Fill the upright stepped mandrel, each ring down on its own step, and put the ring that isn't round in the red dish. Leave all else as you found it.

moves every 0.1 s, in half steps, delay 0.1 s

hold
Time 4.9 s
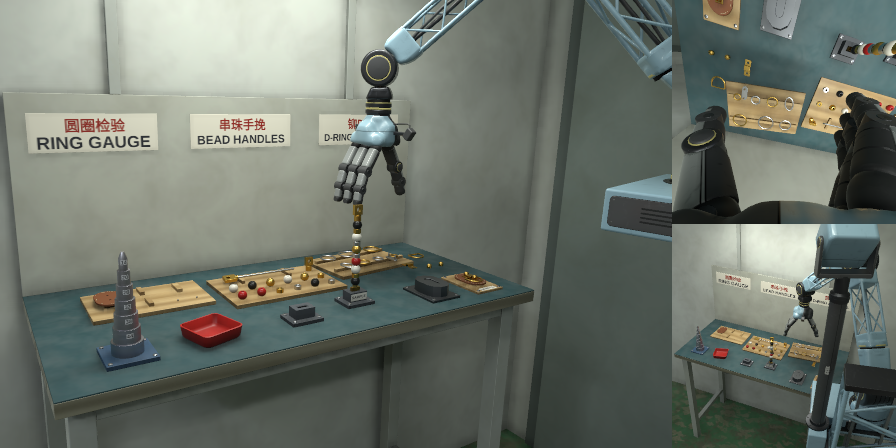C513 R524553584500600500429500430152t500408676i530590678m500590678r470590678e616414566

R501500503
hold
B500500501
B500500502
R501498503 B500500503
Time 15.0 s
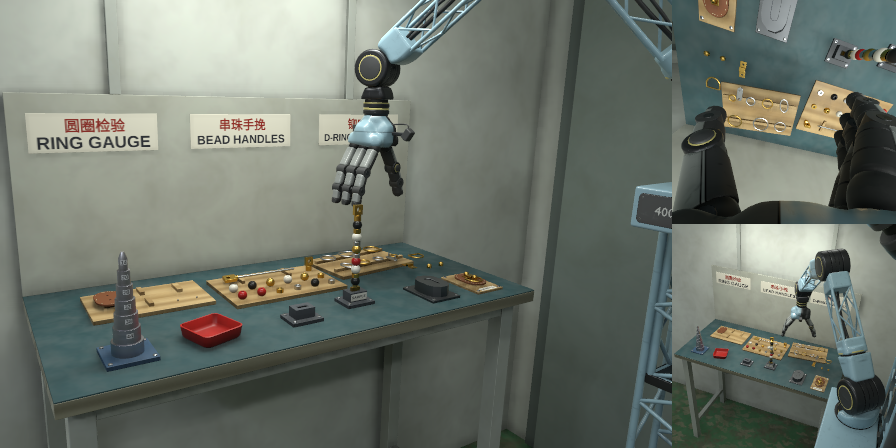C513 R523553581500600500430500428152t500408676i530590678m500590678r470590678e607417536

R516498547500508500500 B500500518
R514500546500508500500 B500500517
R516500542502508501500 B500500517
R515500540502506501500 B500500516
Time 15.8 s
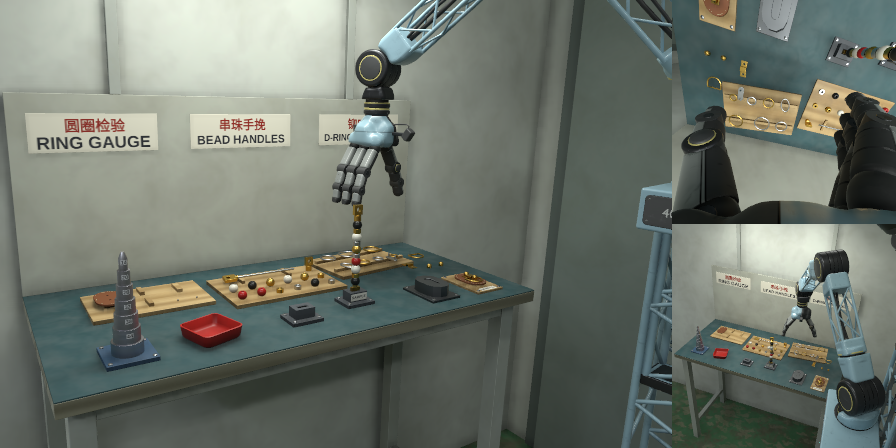C513 R523553582500600500430500429152t500408676i530590678m500590678r470590678e606417535

R512498535500506500500 B500500513
R512500535500506500500 B500500513
R512500530500506500500 B500500512
R513500528500506500500 B500500511
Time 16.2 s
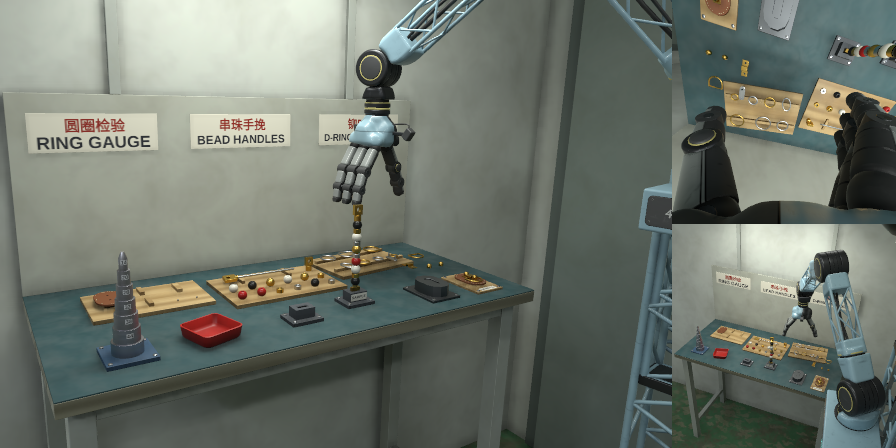C513 R524553583500600500429500429152t500408676i530590678m500590678r470590678e607418535

R510500530 B500500511
R510500530500504500500 B500500510
R509500527500504500500 B500500510
R510498525500504500500 B500500509
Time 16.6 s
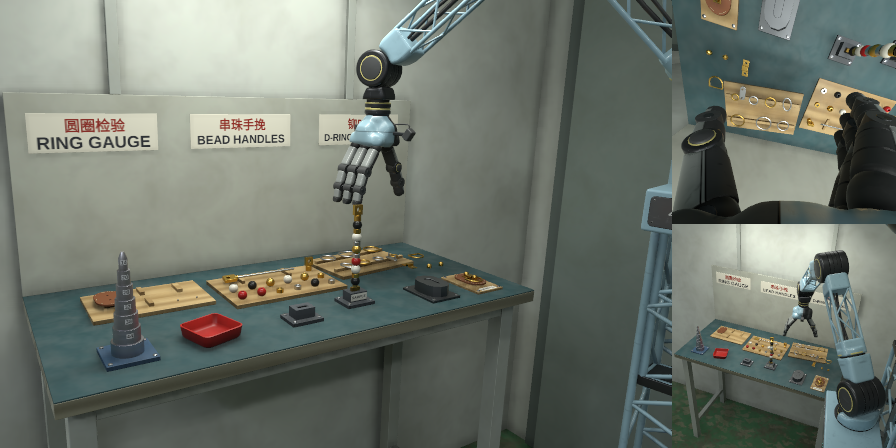C513 R524553583500600500429500429152t500408676i530590678m500590678r470590678e606418535

R510498523500504500500 B500500508
R508500523500504500500 B500500507
R507500520500504500500 B500500507
R506500517500504500500 B500500506
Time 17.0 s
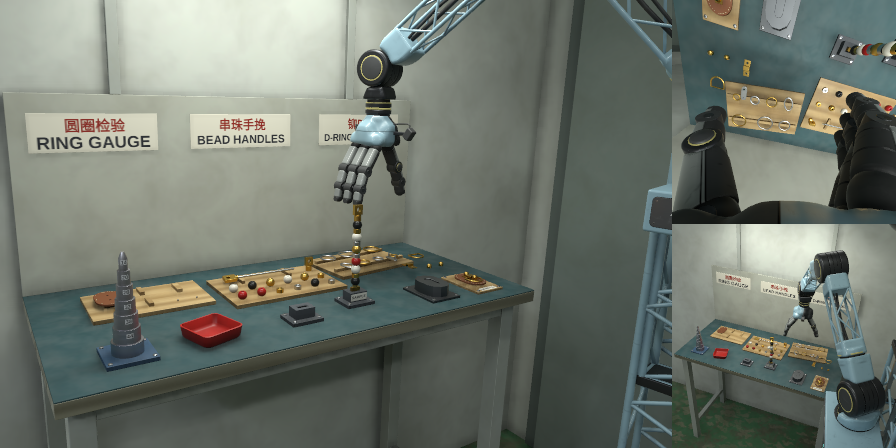C513 R524553584500600500429500430152t500408676i530590678m500590678r470590678e607418535

R507498516 B500500505
R507500516502502501500 B500500505
R505500515500502500500 B500500505
R504500512500502500500 B500500504
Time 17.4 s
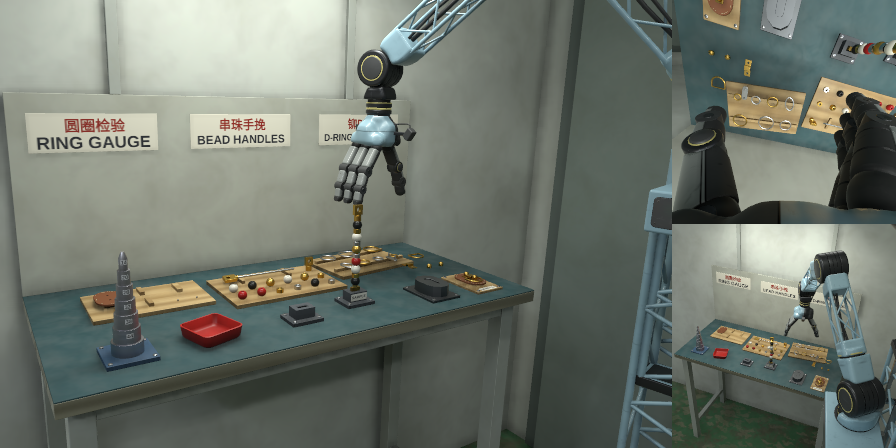C513 R525553585500600500428500430152t500408676i530590678m500590678r470590678e607418535

R505498510500502500500 B500500503
R503500510
R503498508500502500500
R503500508 B500500501
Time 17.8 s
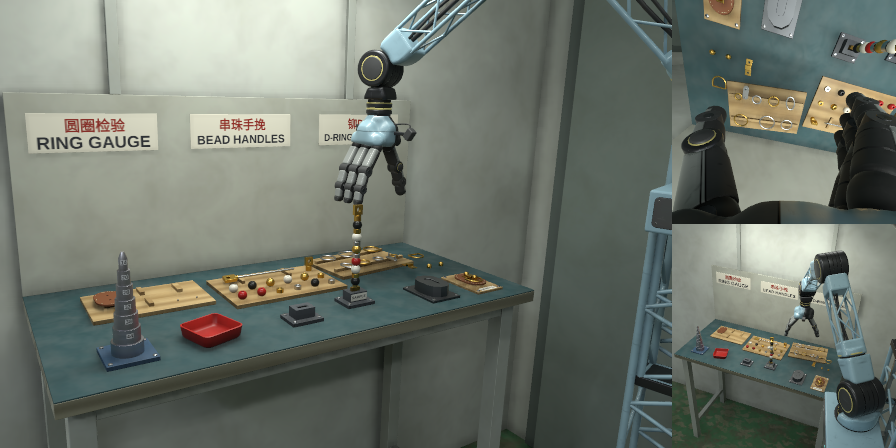C513 R525553585500600500428500430152t500408676i530590678m500590678r470590678e607419535

R498500493500498500500
R496500483 B501500500
B502500498
R502500501 B503500497
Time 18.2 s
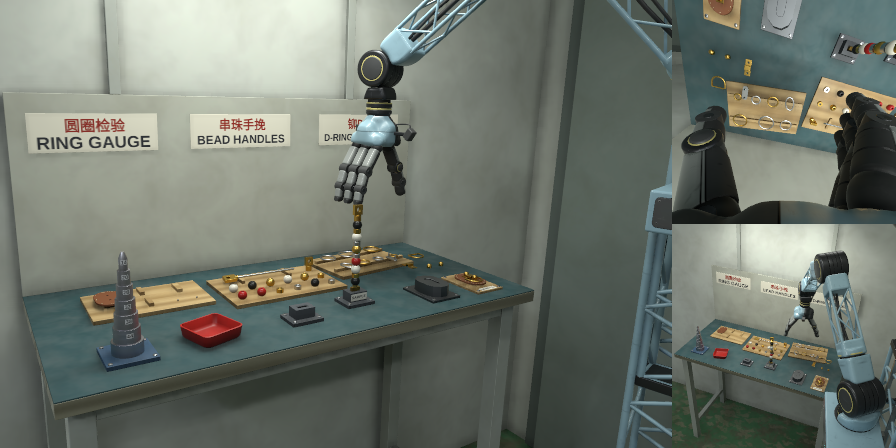C513 R524553584500600500429500430152t500408676i530590678m500590678r470590678e607418535

R506500507 B504500496
R509500505 B505500496
R508498501500498500500 B507500495
R508500501 B508500494
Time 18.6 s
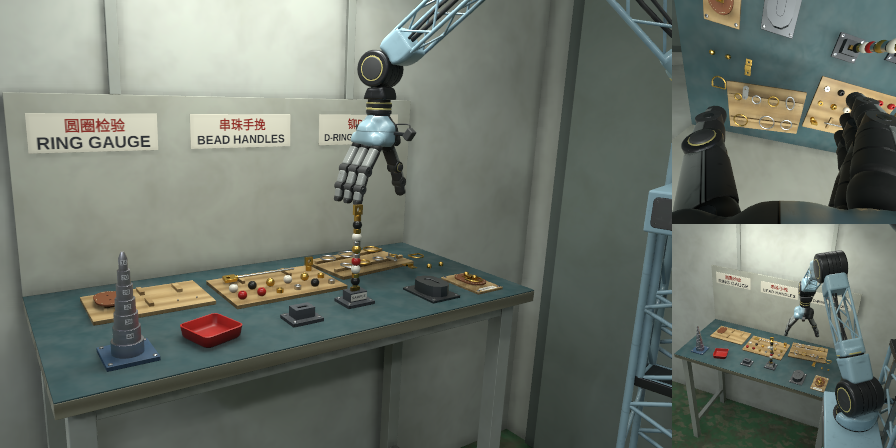C513 R525553585500600500428500431152t500408676i530590678m500590678r470590678e606418535

R508500501 B509500493
R508500501500498500500 B509500493
R509498499 B510500493
R509500499500496500500 B511500492
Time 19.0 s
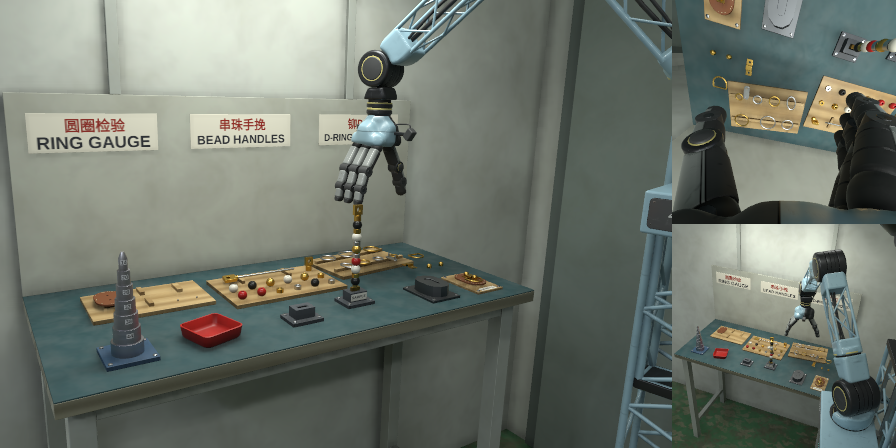C513 R525553586500600500428500431152t500408676i530590678m500590678r470590678e605417534

R511500500 B512500491
R513500501 B513500490
R513498501500498500500 B514500490
R513500499500496500500 B515500489
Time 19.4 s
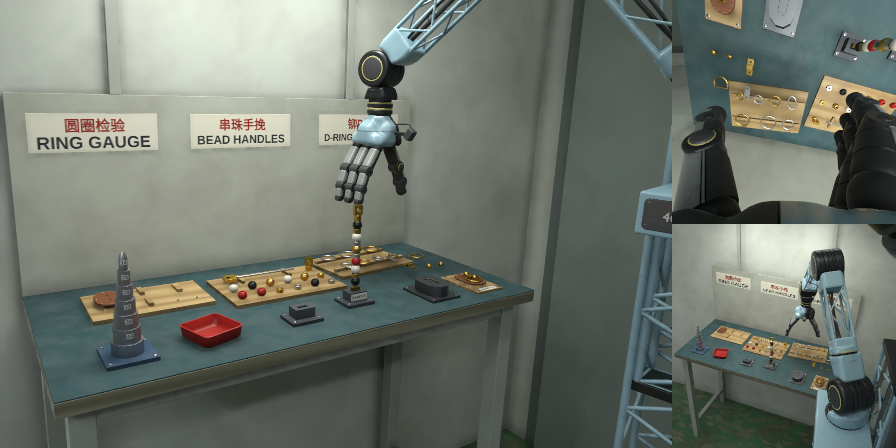C513 R525553587500600500427500431152t500408676i530590678m500590678r470590678e603416533

R511500498500494500500 B515500489
R513500499 B516500488
R514498497500496500500 B516500488
R515500495500496500500 B517500487
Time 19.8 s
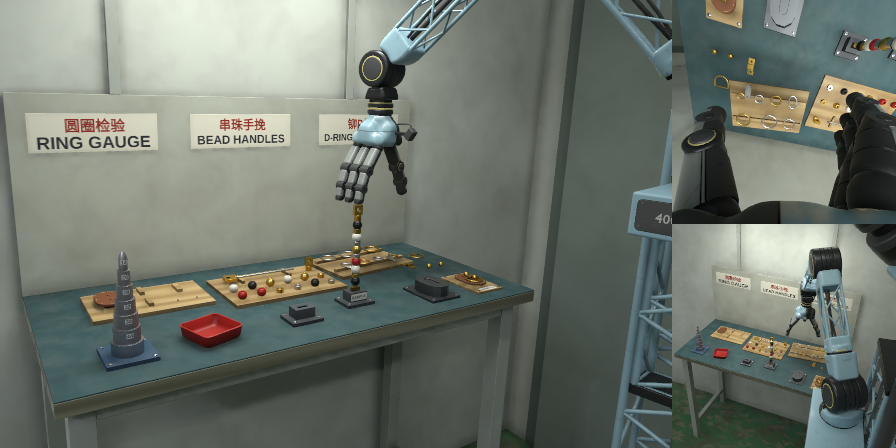C513 R526553587499600500427500431152t500408676i530590678m500590678r470590678e601415531

R515500495500494500500 B517500487
R514500497 B518500487
R513500494500496500500 B518500487
R513500494500494500500 B519500486
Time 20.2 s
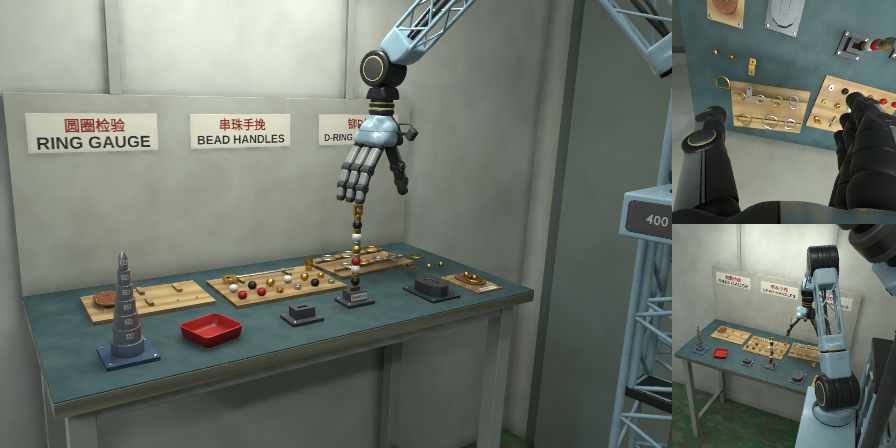C513 R526553588499600500427500431152t500408676i530590678m500590678r470590678e599414530

R515498495 B519500486
R515498495501494498500 B519500486
R514500492 B518500486
R513500494500494500500 B519500486
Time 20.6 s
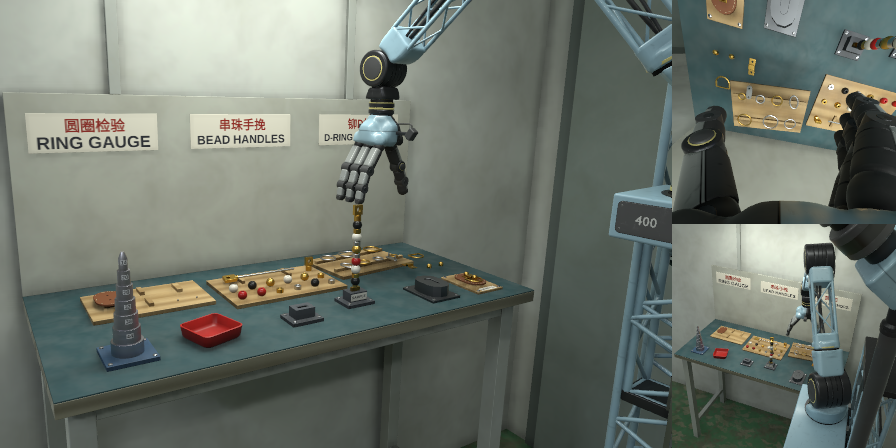C513 R526553587500600501427500432152t500408676i530590678m500590678r470590678e596412528

R515500495 B519500486
R515500495500494500500 B519500486
R514500492500494500500 B518500486
R513498494500494500500 B518500487
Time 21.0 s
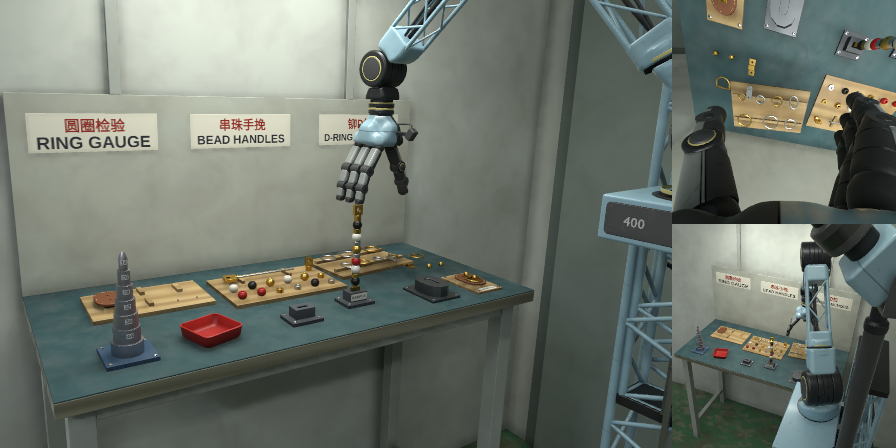C513 R526553587500600501427500432152t500408676i530590678m500590678r470590678e592411526

R513498494500496500500 B518500487
R513500494500496500500 B517500487
R513502494500494500500 B517500487
R511500494500494500500 B516500488
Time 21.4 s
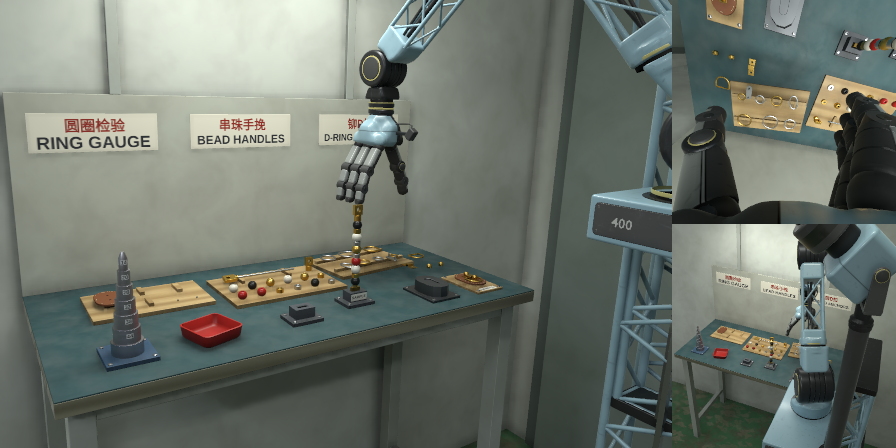C513 R526553587500600501427500432152t500408676i530590678m500590678r470590678e589409524

R509498493500494500500 B516500489
R508498490 B515500489
R509500493500496500500 B514500489
R509500493500496500500 B513500490
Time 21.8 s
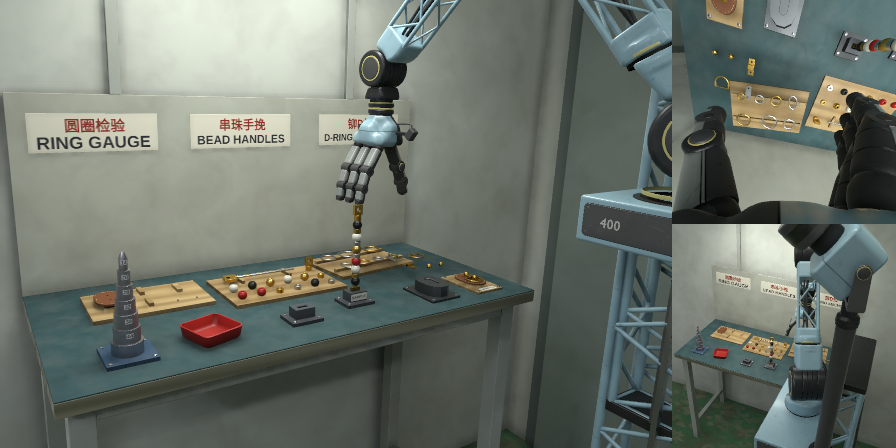C513 R526553587500600501427500431152t500408676i530590678m500590678r470590678e587408522

R508500495500496500500 B513500491
R507500492498496499500 B513500492
R505500491498496499500 B511500492
R505500493500496500500 B510500492
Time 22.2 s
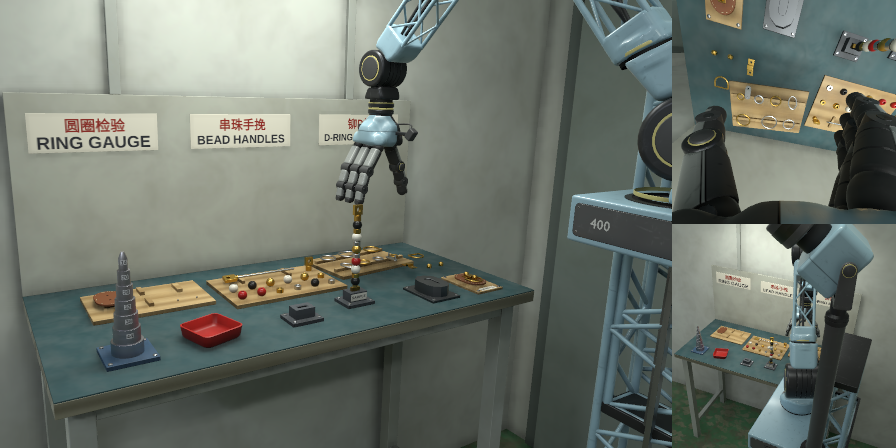C513 R526553586500600501427500431152t500408676i530590678m500590678r470590678e584407521

R506498496 B509500493
R504500495500498500500 B509500494
R500500494500496500500 B507500495
R502500494 B506500496
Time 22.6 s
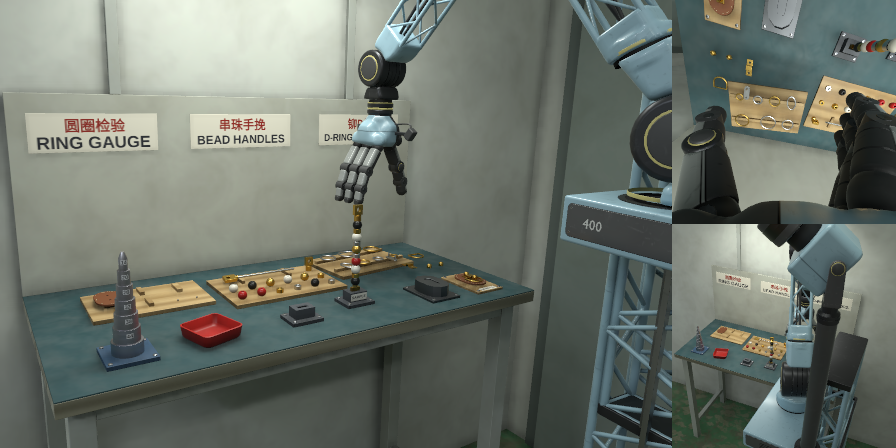C513 R525553585500600500427500431152t500408676i530590678m500590678r470590678e582407520

R502498494500498500500 B505500497
R500498494 B504500498
R498500495500498500500 B503500498
hold
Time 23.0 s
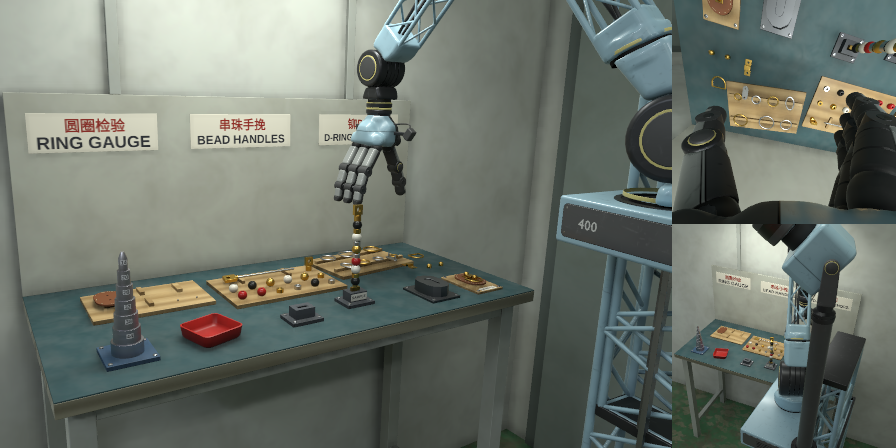C513 R525553585500600500428500431152t500408676i530590678m500590678r470590678e581406519

R501500498
R499500497
R497500497
hold
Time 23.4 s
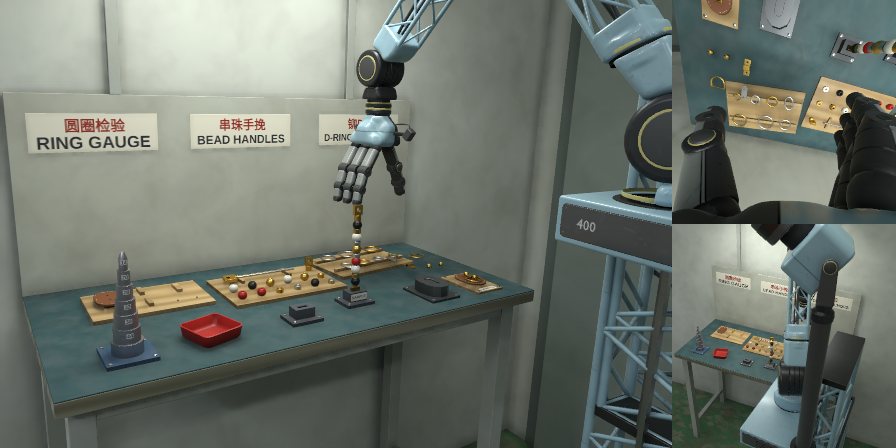C513 R524553584500600500428500430152t500408676i530590678m500590678r470590678e581406519

hold
hold
Rr500501500
Ri500507497r500507497
Ri500517491r500517491
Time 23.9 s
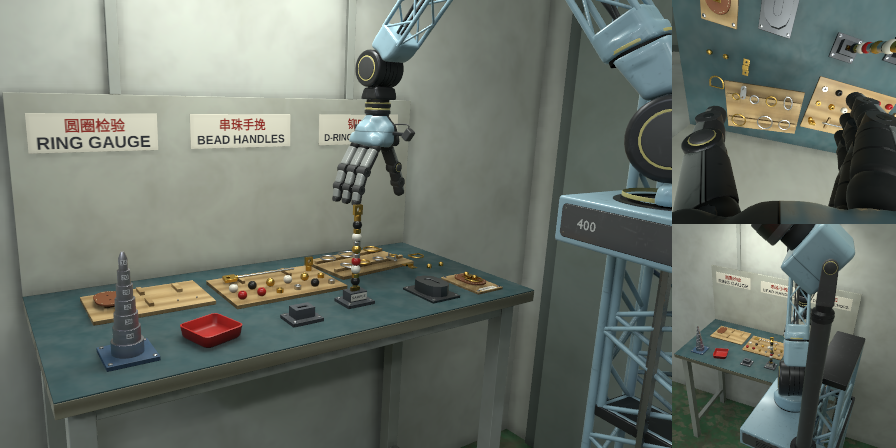C513 R524553584500600500428500430152t500408676i530590678m500590678r470591678e581406519

Ri500523487r500524487
Ri500523486r500522487
Ri500516489r500518488
Ri500512491
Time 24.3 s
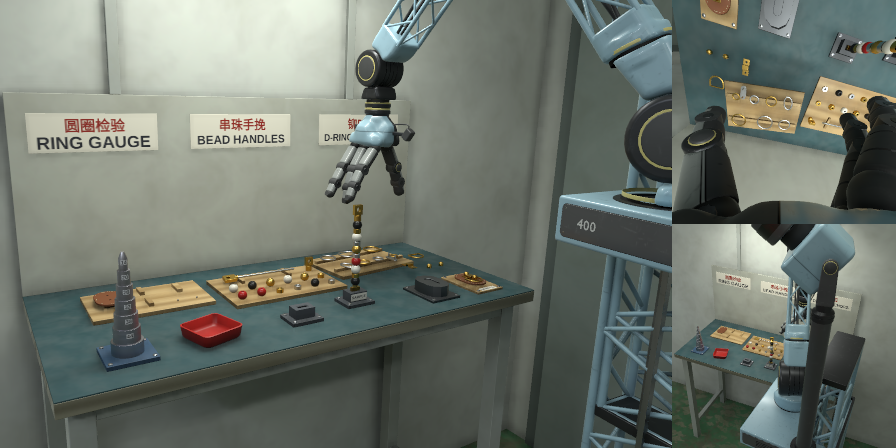C513 R524553584500600500428500430152t500407676i530614665m500590678r470616665e581406519

Ri500508493r500506495
Rr500505496
R499502502t500502500m500498500
R495514513t500506500m500495500
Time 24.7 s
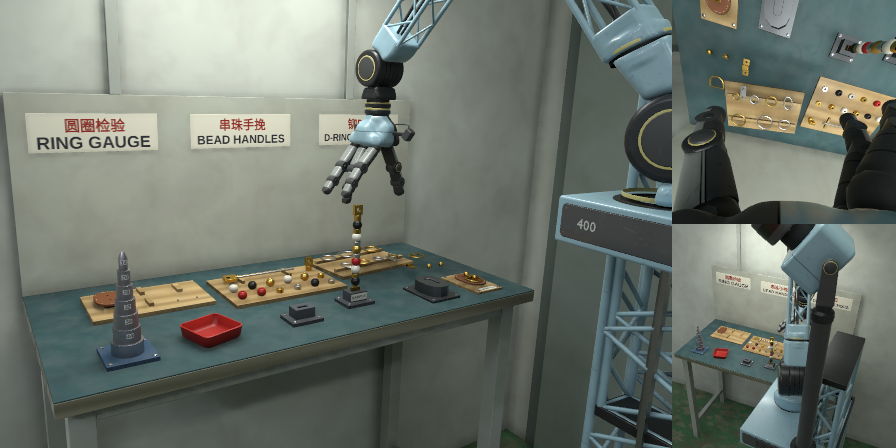C513 R524553584500600500428500430152t500407676i530624657m500590678r470624658e581406519

R490530526t500509500m500492500
R483544539500502500500t500510500m500490500
R481550544500504500500t500510499m500489499
R480550546500506500500t500509499m500489499
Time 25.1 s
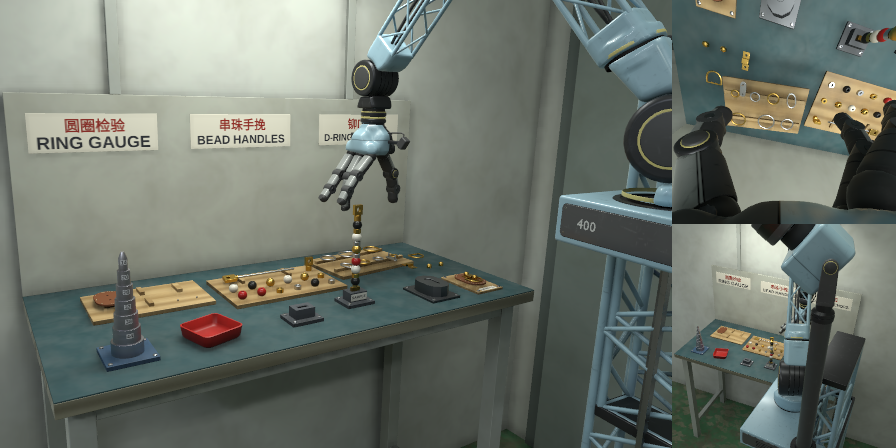C513 R522559590500600500428500431139t500417676i530624657m500580679r470623658e577410523

R482550547t500507500m500490500
R482550547500504500500t500506500m500490500
R480550546502504501500t500506500m500489500
R481548544502504501500t500507500m500488500
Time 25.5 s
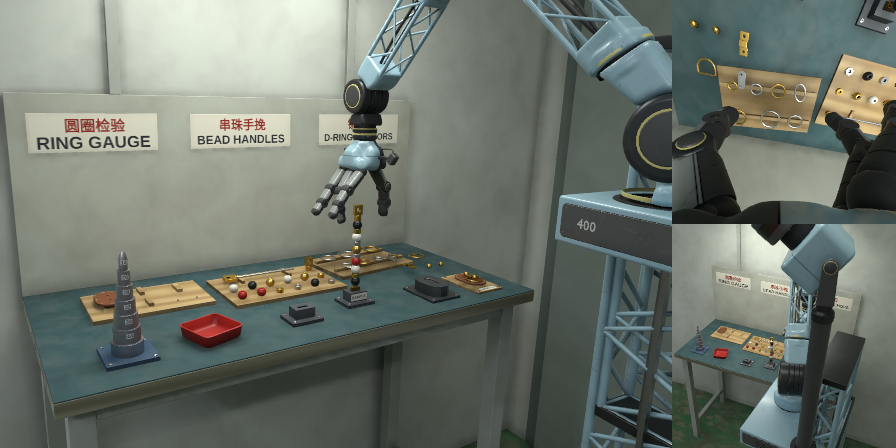C513 R518570599501600500426500433118t500426676i530624657m500567678r470623658e570419532

R484546541501504503500t500508500m500488500
R486542537499504502500t500508499m500488500
R486540535500504500500t500509500m500488500
R485536533t500509500m500488495
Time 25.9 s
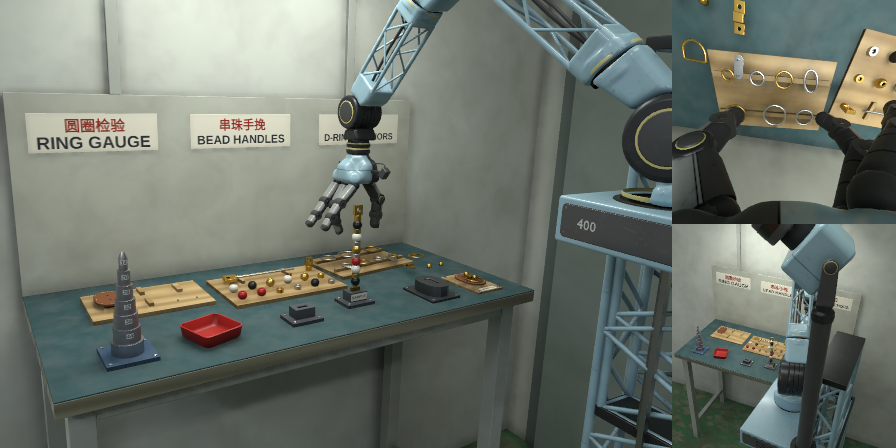C513 R514579607500600499424500435096t500434676i530624657m500553678r470623658e565428540

R489532530502502501500t500509500m500488490
R490528526t500509500m500491488
R491524524501502503500t500510500m500496493
R490524520500502500500t500510499m500497493
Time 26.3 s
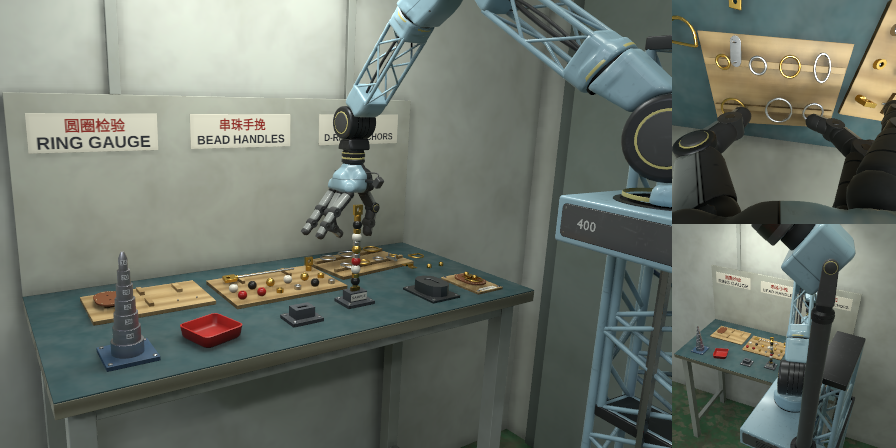C513 R512585613500600500423500436072t500443676i530624657m500539668r470623658e562436545

R493518519500502500500t500510495
R495516513t500511490
R496512511t500511485
R499510508t500508496i500499501m500495498r500501499
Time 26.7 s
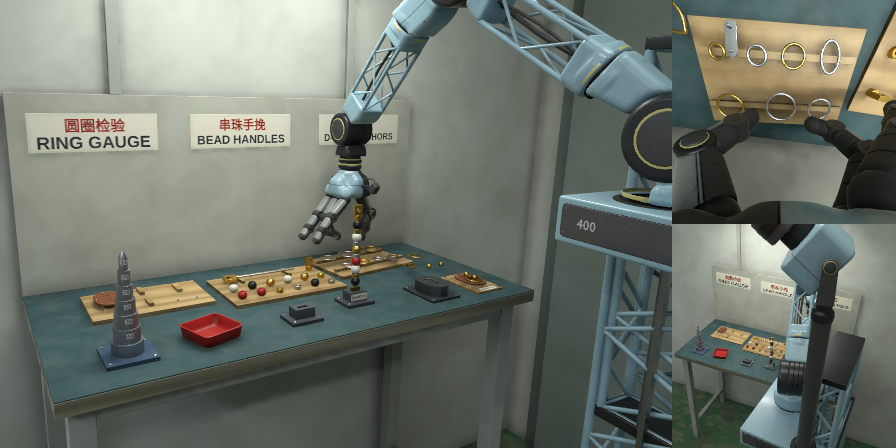C513 R511589617500600500422500437057t500456670i530624657m500536662r470623658e560440548

R498506506t500507502i500497503m500487496r500498502
R499502504t500498500i500501500m500501500r500502498
Rt500500494i500501500m500503501r500502498
Rt500498494m500507502r500503497
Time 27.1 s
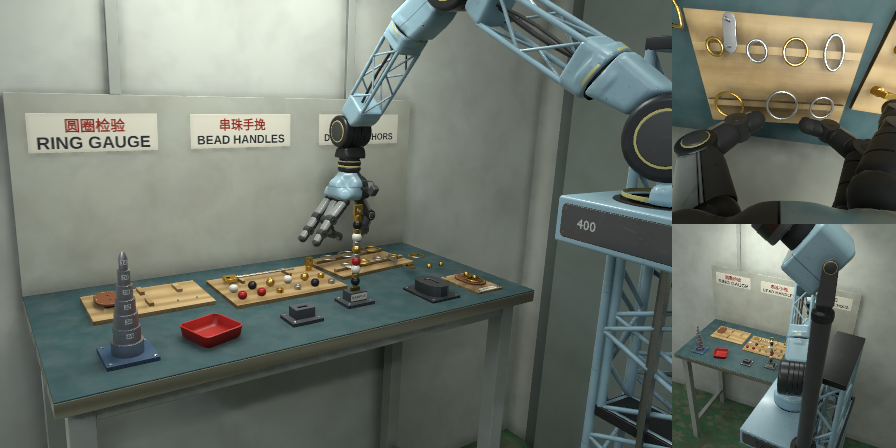C513 R510590618500600500422500437044t500463666i530624657m500530661r470622659e560442549

Rr500503497
Rt500499499
Rr500504496
hold
hold
Rr500503497
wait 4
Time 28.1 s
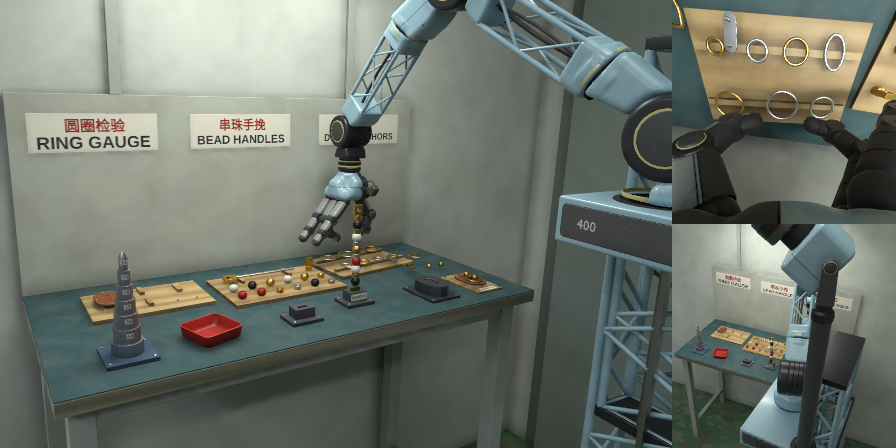C513 R510590618500600500422500437050t500462661i530625657m500535662r470620661e560442549

Rr500503497
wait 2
R503516499r500503497
R504532500
R504544500
R504540501r500503497
R504534500
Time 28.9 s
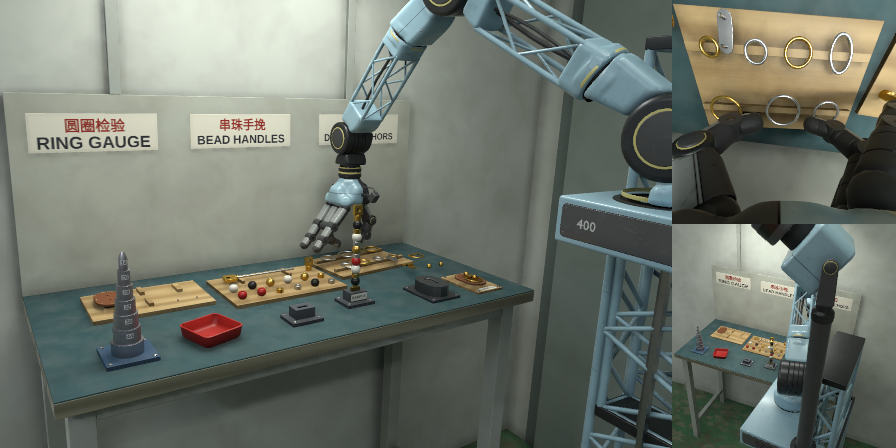C513 R511595618500600500422500437050t500462661i530625657m500535662r470619662e559445551

R502522501r500503497
R500510500r500503497
Rr500503497
hold
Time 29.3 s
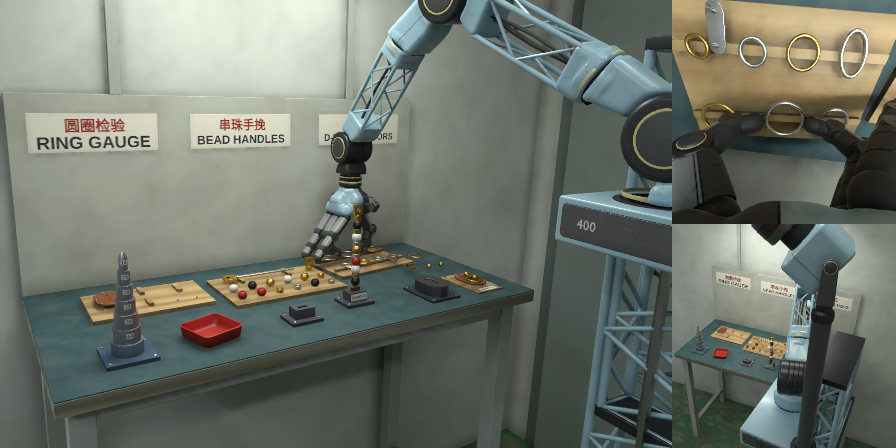C513 R511600618500600500422500437050t500462661i530625657m500535662r470617664e558448553

Rr500505496
Rt500500499r500506495
R501502498t500504497m500497498r500509492
R501504498t500505497m500496498
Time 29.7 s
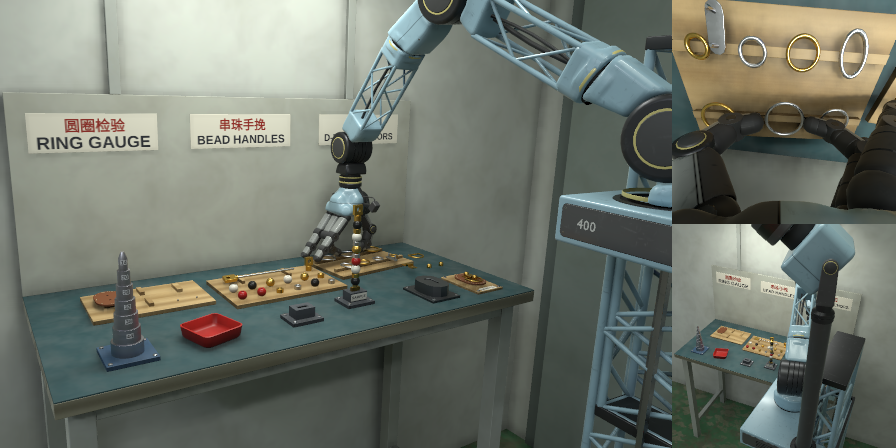C513 R511600618500600500422500437050t500462660i530625657m500535662r470618663e558448553

R498506499t500505498m500496498
Rm500496499
R500500500t500499501m500498499r500504496
Ri500497503m500497499r500501499
Ri500495504r500499500
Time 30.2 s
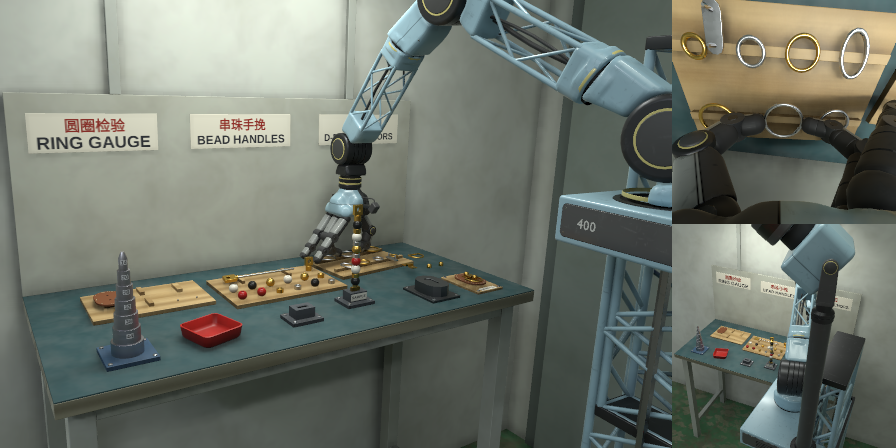C513 R511601618500600500422500437045t500464658i530625657m500532660r470620661e558448553

R500498500t500501500i500494505m500496499r500499501
R501482498t500503500i500492506m500495499r500497502
R499458497t500503499i500492506r500496503
R495428492t500504498i500492506m500495499r500494504
